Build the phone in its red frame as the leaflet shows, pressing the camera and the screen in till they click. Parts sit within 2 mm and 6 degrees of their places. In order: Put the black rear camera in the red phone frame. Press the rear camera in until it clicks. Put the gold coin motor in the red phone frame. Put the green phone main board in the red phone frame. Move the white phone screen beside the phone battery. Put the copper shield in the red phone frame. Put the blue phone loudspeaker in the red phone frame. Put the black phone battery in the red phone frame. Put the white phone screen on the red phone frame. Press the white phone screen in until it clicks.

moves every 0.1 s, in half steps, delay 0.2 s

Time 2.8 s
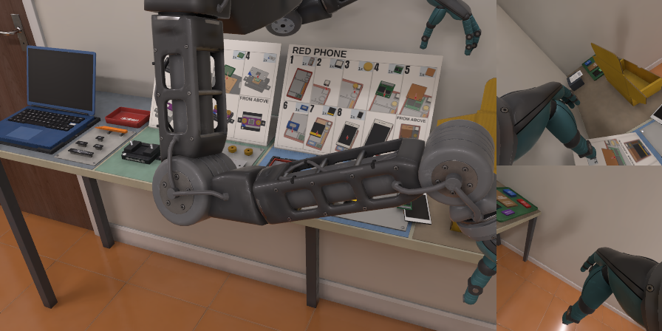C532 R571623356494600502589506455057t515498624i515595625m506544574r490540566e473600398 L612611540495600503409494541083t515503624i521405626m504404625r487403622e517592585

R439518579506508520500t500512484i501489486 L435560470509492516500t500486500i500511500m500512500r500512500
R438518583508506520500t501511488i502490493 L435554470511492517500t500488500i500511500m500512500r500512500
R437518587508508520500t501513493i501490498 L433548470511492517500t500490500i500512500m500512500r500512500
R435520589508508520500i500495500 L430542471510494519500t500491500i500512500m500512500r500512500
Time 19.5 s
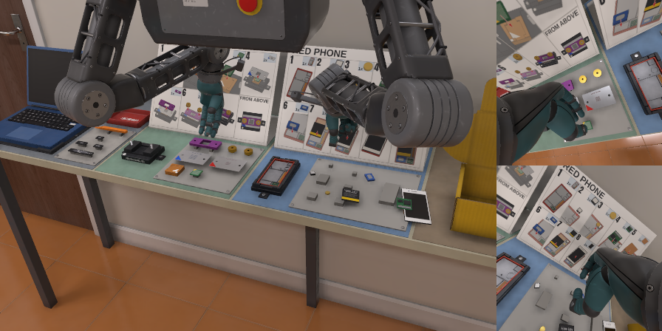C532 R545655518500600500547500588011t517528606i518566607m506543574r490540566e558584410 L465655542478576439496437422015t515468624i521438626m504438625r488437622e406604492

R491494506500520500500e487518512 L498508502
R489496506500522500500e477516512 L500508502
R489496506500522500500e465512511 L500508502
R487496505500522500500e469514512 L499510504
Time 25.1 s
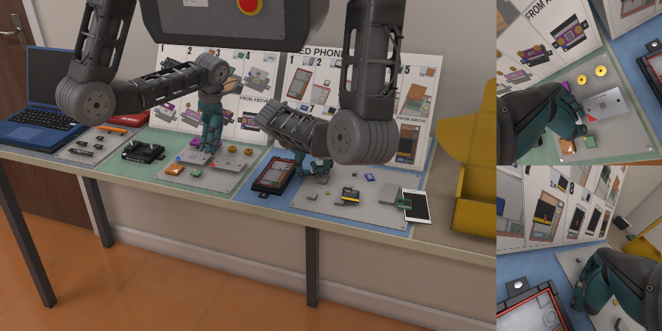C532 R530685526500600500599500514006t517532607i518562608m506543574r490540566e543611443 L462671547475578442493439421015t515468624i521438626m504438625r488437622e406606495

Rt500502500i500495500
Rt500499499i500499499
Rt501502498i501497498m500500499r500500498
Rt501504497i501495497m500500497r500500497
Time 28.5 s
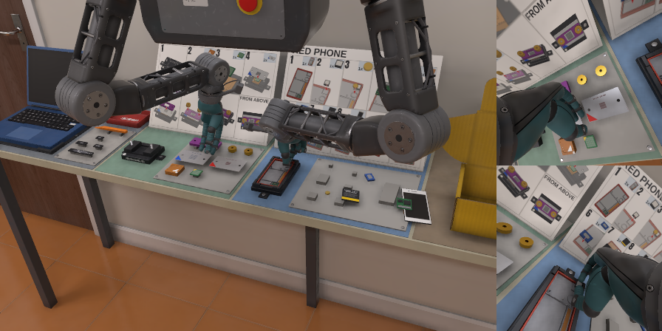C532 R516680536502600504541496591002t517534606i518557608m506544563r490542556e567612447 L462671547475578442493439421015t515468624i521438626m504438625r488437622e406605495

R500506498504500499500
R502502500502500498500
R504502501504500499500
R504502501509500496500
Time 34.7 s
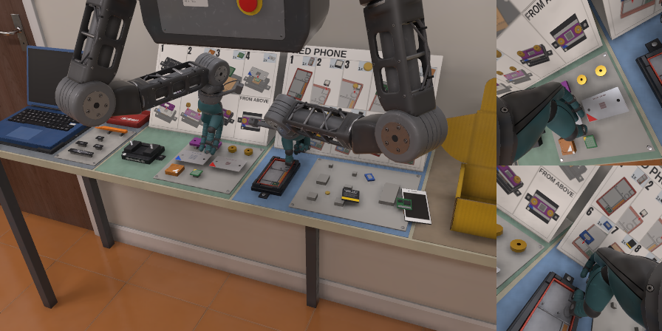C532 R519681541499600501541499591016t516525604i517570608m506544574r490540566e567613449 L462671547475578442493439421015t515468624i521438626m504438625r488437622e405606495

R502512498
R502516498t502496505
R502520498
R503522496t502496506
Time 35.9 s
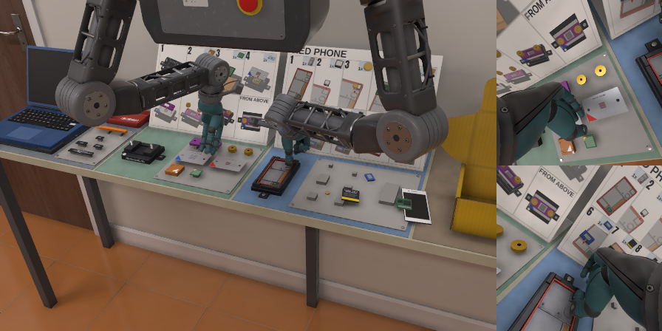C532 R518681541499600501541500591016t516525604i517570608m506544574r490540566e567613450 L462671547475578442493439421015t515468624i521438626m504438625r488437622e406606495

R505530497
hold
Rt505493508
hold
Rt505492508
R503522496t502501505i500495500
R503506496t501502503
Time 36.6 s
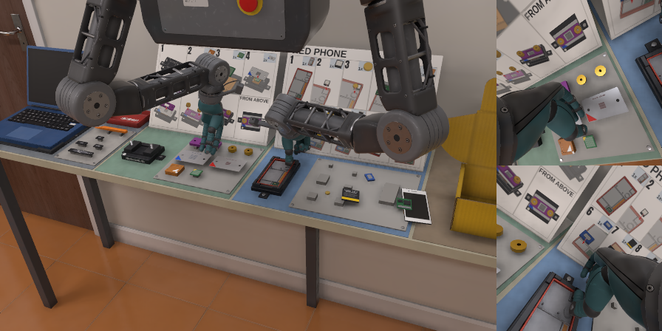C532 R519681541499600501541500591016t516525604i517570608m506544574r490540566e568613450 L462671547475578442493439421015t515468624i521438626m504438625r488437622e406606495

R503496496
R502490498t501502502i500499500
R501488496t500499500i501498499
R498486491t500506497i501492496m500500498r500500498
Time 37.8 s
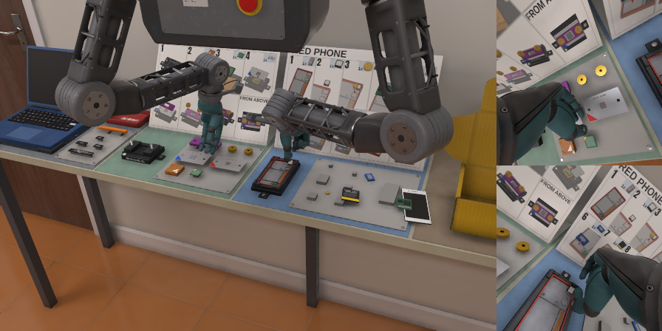C532 R518675536500600501541499591010t517529606i518565608m506544574r490540566e568611446 L462671547475578442493439421015t515468624i521438626m504438625r488437622e405606495

R495502495493500505500t499495500i499505500
R490502490486500507500
R489508492484500507500
R493514494489500504500
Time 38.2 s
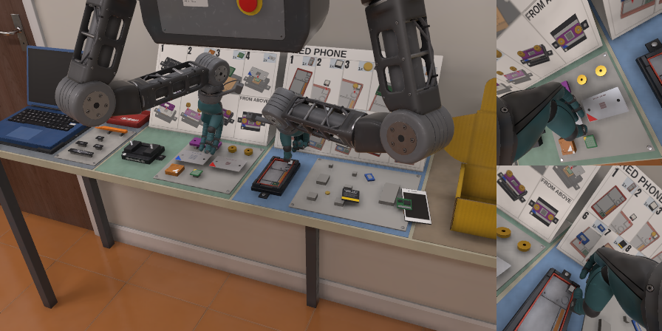C532 R517676535498600498541503591013t517527606i517567608m506544574r490540566e568611446 L462671547475578442493439421015t515468624i521438626m504438625r488437622e405606495

R498516498
R500514498
hold
hold
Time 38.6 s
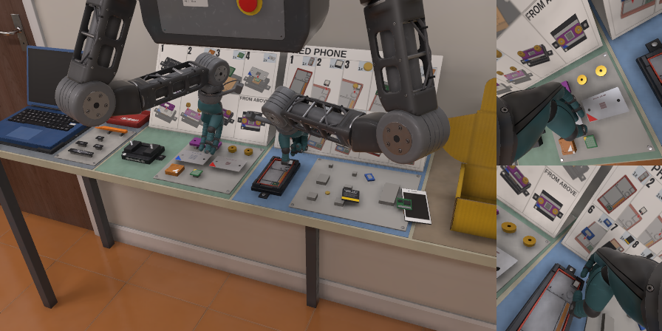C532 R516678534496600492541509591017t517524606i517570608m506544574r490540566e567612446 L462671547475578442493439421015t515468624i521438626m504438625r488437622e405606495

hold
hold
R500506500
R500510500
R500510500
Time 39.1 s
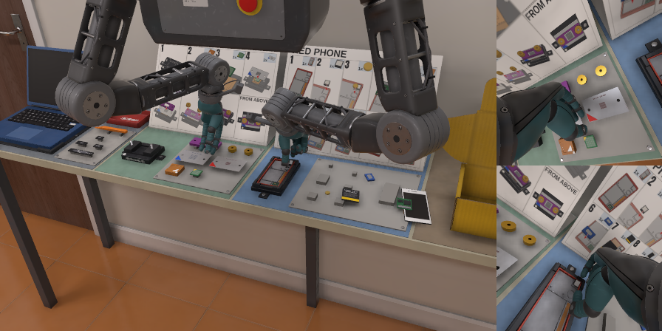C532 R516679534496600492541509591017t517524606i517570608m506544574r490540566e567612447 L462671547475578442493439421015t515468624i521438626m504438625r488437622e405606495

R500508500
hold
R498502498
hold
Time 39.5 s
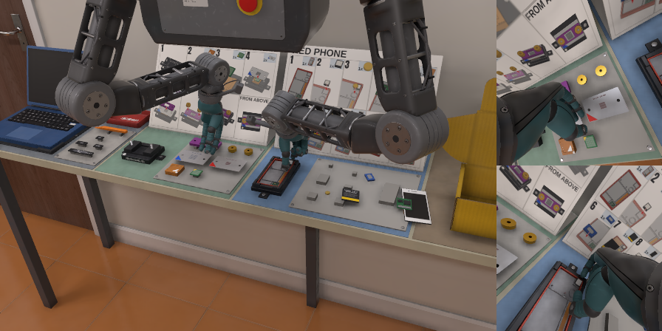C532 R516681534496600492541509591017t517524606i517570608m506544574r490540566e566612447 L462671547475578442493439421015t515468624i521438626m504438625r488437622e405606495

R497500495
R499500496
R499500496
R498500498
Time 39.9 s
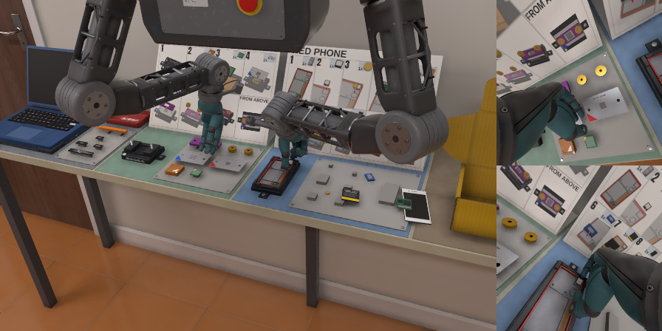C532 R515681534496600492541509591017t517524606i517570608m506544574r490540566e566612447 L462671547475578442493439421015t515468624i521438626m504438625r488437622e405606495

R498500498
hold
R500498500
R502492502e505500505
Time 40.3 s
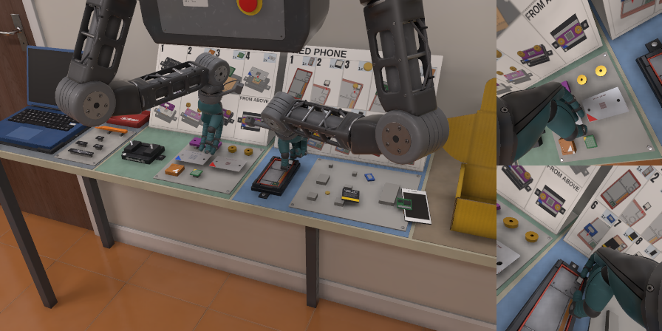C532 R515681533496600492541509591017t517524606i517570608m506544574r490540566e566612446 L462671547475578442493439421015t515468624i521438626m504438625r488437622e405606495

R502486502e507500504
R502480502
R500480500
R498486500
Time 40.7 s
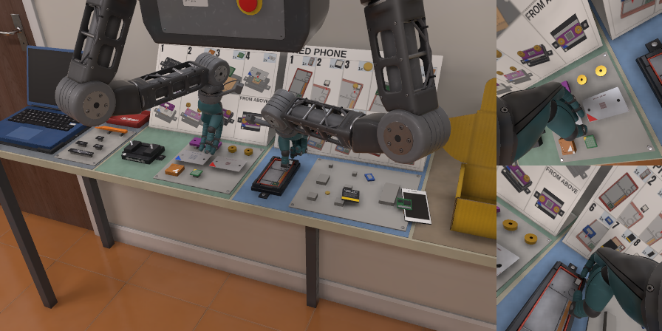C532 R515679533496600492541509591017t517524606i517570608m506544574r490540566e567612447 L462671547475578442493439421015t515468624i521438626m504438625r488437622e405605495

hold
R500498500
hold
hold
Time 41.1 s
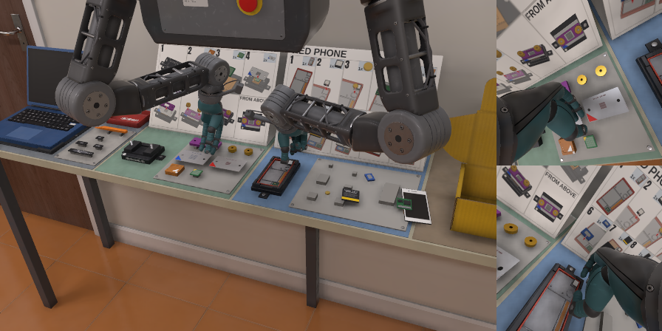C532 R515676533496600492541509591017t517524606i517570608m506544574r490540566e567612446 L462671547475578442493439421015t515468624i521438626m504438625r488437622e405606495

R500508500
R502516502
R501518504
R501516504
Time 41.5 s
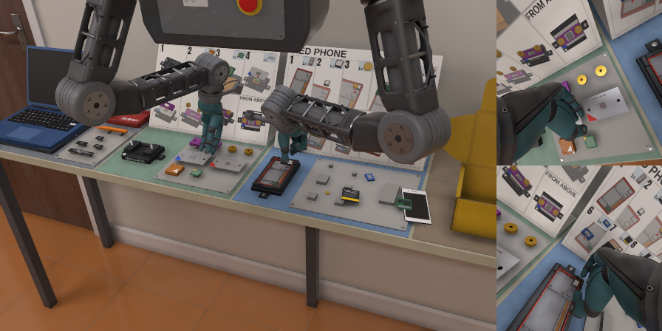C532 R515677533496600492541509591017t517524606i517570608m506544574r490540566e567612446 L462671547475578442493439421015t515468624i521438626m504438625r488437622e405606495

R502512502
R502510500
R500508500
R500506500
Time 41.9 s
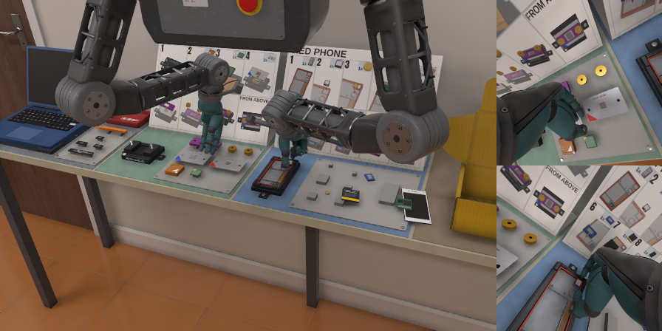C532 R516680534496600492541509591017t517524606i517570608m506544574r490540566e567612447 L462671547475578442493439421015t515468624i521438626m504438625r488437622e405606495

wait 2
R498502498
R497502495
hold
R497502493
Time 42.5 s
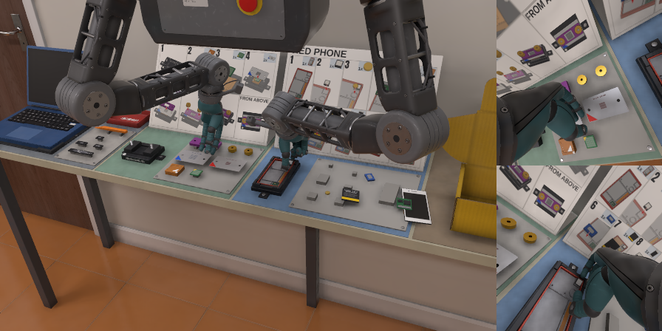C532 R516681534496600492541509591017t517524606i517570607m506544574r490540566e567612447 L462671547475578442493439421015t515468624i521438626m504438625r488437622e405606495

Ri500500501
R497502495
hold
R497502495
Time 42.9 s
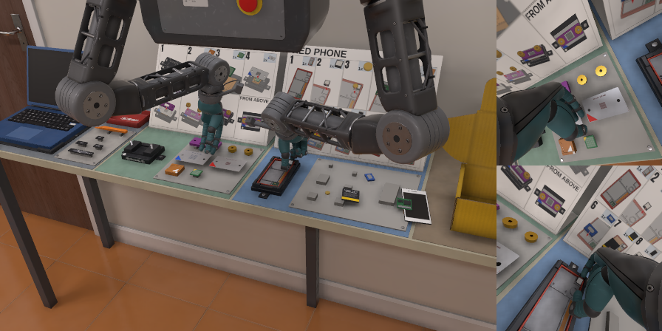C532 R515681533496600492541509591017t517524606i517570607m506544574r490540566e567612447 L462671547475578442493439421015t515468624i521438626m504438625r488437622e405606495

R499502496498500502500i500500501
hold
hold
hold
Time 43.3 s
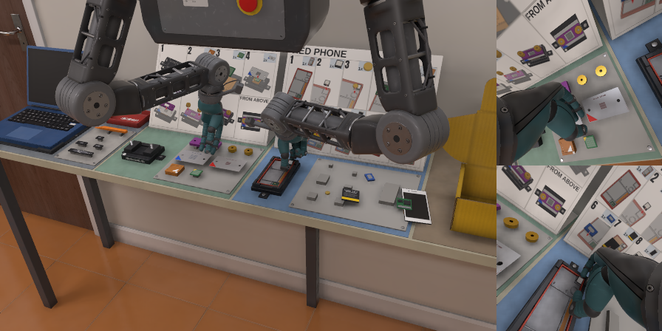C532 R515681533496600492541509591017t517524606i517570608m506544574r490540566e566612446 L462671547475578442493439421015t515468624i521438626m504438625r488437622e405606495

hold
R498502498
R499502496
hold
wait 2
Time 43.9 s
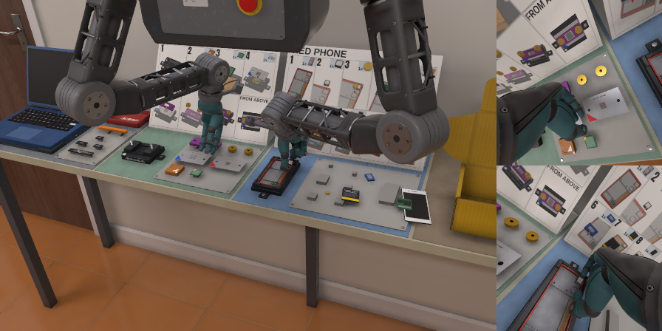C532 R515681533495600491541510591017t517524606i517570608m506544574r490540566e566612446 L462671547475578442493439421015t515468624i521438626m504438625r488437622e405606495

hold
R498498498i499500500
R500494498
R504494509504500499500
R512496521507500495500
R515498528509500496500i500500499
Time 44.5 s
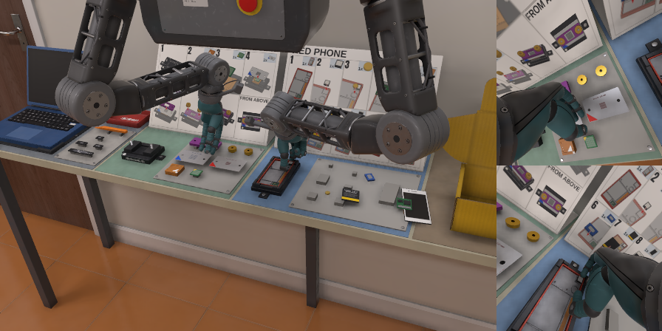C532 R515680532495599491541510591017t517524606i517570608m506544574r490540566e566612446 L462671547475578442493439421015t515468624i521438626m504438625r488437622e405606495

R512500529509500496500
R513500527509500496500
R511500525509502496500
R507504516e506502511
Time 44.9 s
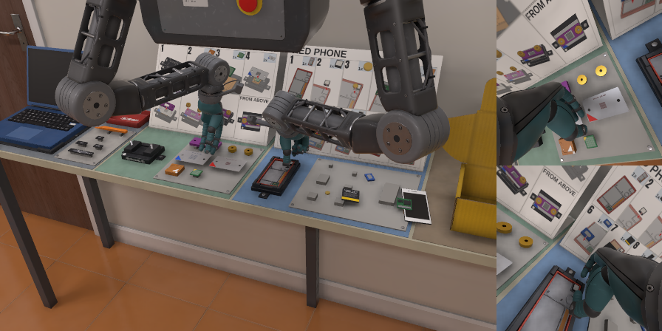C532 R517680537498600497541504591017t517524606i517570607m506544574r490540566e567612448 L462671547475578442493439421015t515468624i521438626m504438625r488437622e405606495

R503510507e506502509
R502510502e503502505
R500510500
R498508500
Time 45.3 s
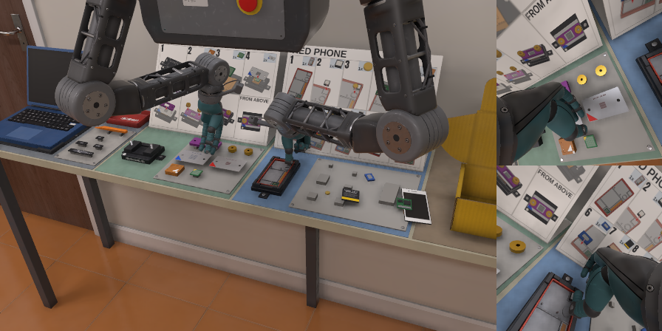C532 R519681541500600501542499591017t517524606i517570607m506544574r490540566e567613450 L462671547475578442493439421015t515468624i521438626m504438625r488437622e405606495

R500508500
hold
Rt501499501
hold
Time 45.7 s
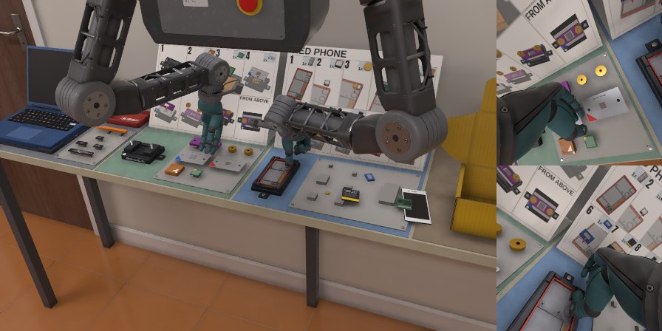C532 R519682541500600501542500591017t516524605i517570607m506544574r490540566e567613450 L462671547475578442493439421015t515468624i521438626m504438625r488437622e405606495

Rt501499502
R500506498t501499502
R500508498
R500512498
R500516498t502498502
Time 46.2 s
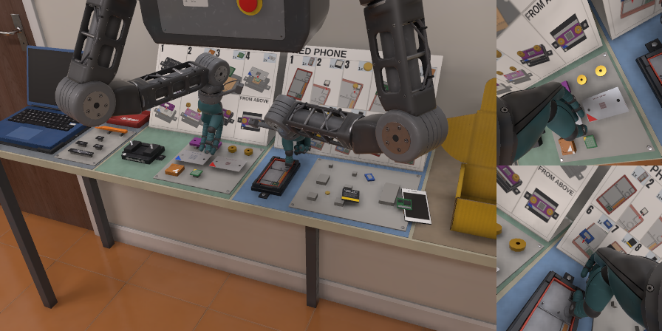C532 R519682541499600501542500591017t516524606i517570607m506544574r490540566e567613450 L462671547475578442493439421015t515468624i521438626m504438625r488437622e405606495

R500520498
R500520500t502498503
R502520500
R502520500502500498500
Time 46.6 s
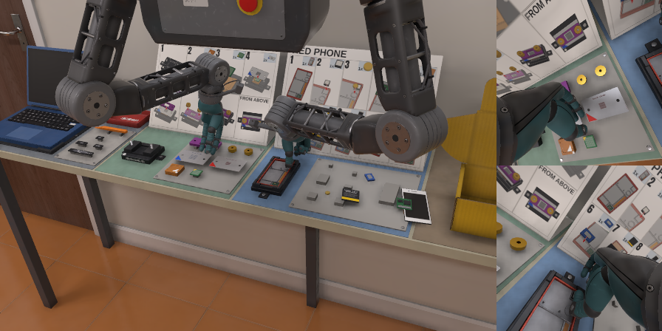C532 R519683541499600500541500591017t516525604i517570607m506544574r490540566e567613450 L462671547475578442493439421015t515468624i521438626m504438625r488437622e406606495

Rt503497505
hold
Rt504497506
hold
Rt505497506
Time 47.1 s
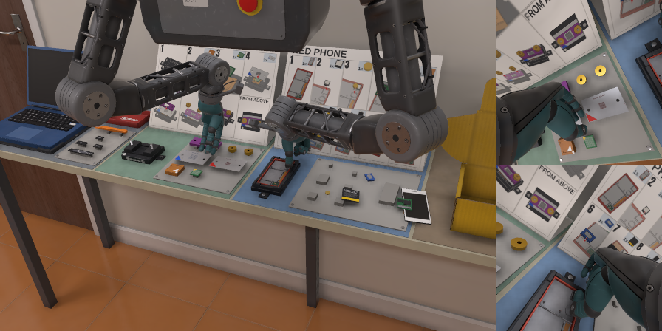C532 R518683541499600500541500591017t516524604i517570607m506544574r490540566e567613450 L462671547475578442493439421015t515468624i521438626m504438625r488437622e406606495

Rt505497506
R502520498t503502504i500496500
R500506498t502503502
R501490494i500496501
R510472484t501503501i500496501
R519458467t500503500
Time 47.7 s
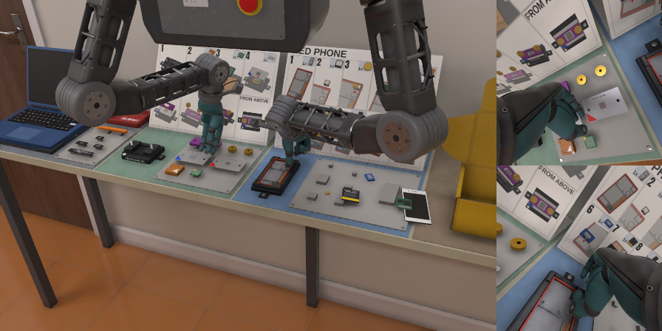C532 R519682541499600500541500591015t517525606i517567607m506544574r490540566e567613450 L462671547475578442493439421015t515468624i521438626m504438625r488437622e406606495

R533464439
R541478419t500501499i501496498e558454445
R548492408t501509496i502489495m500500498r500500498
R549498410t500501499i501497498m499500500r500500499
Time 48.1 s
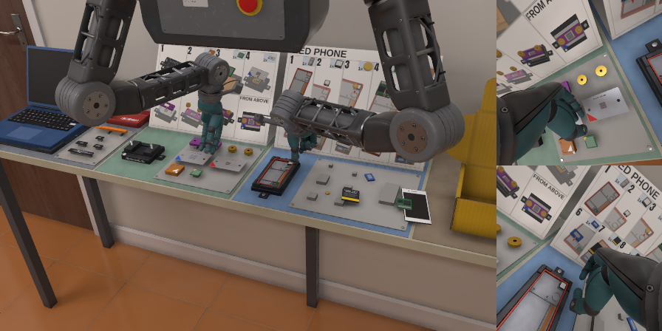C532 R523675532499600501541499591010t517529607i518564608m506544574r490540566e572609443 L462671547475578442493439421015t515468624i521438626m504438625r488437622e405606495

R547506412t501508497i501493497m500500498r500500498
R544510415t500497502i499506503m500500501r500500501
R537514428498500498500m500500501
R528518445
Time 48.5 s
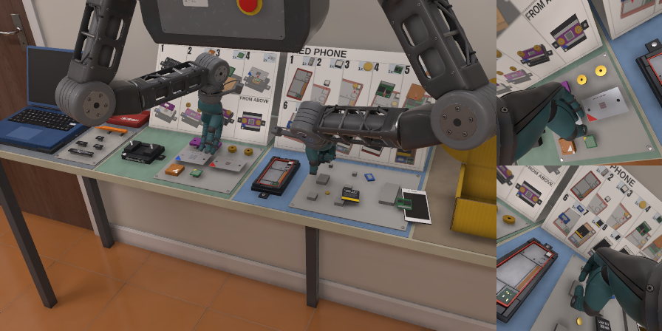C532 R533675514499600501541499591000t518535604i519557605m506544573r490540565e585597432 L462671547475578442493439421015t515468624i521438626m504438625r488437622e405606495

R518520465
R511518478
R506512491
hold
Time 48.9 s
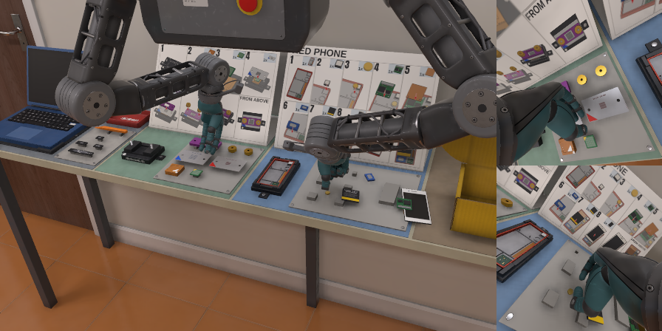C532 R538679503500600501541499591007t518531606i518563608m506544574r490540566e591590428 L462671547475578442493439421015t515468624i521438626m504438625r488437622e405606495

hold
hold
R494512501
R489522502498500502500e490516510
R489524502
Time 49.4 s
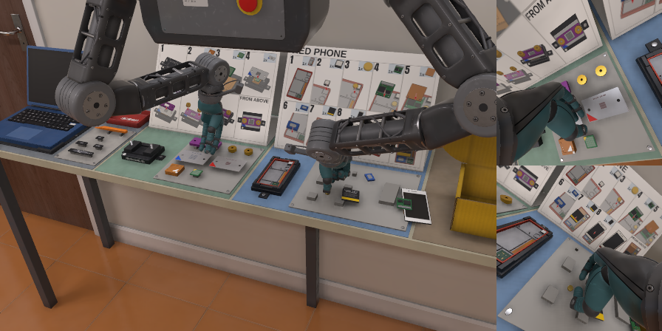C532 R539680503500600500542500591007t518531606i518563608m506544574r490540566e591589428 L462671547475578442493439421015t515468624i521438626m504438625r488437622e405606495

R498520502
R500516500
R500512500
R500510500
